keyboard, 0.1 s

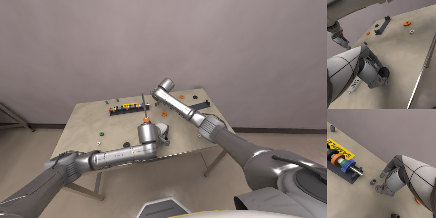R -46 595 662, -9 100 -3, -28 0 96, 16, tips 15 28 134, 16 74 135, 7 47 80, -11 44 71. L 7 616 352, 8 100 -3, -38 0 -92, 20, tips 14 -25 134, 16 -75 135, 7 -47 74, -11 -43 66. Base. Camera 1403, 0 72 70, 100 0 0

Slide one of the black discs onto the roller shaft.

R> x1 L> a9 r14 s5 x15 middle 0 0 -2 ring 0 -1 -1
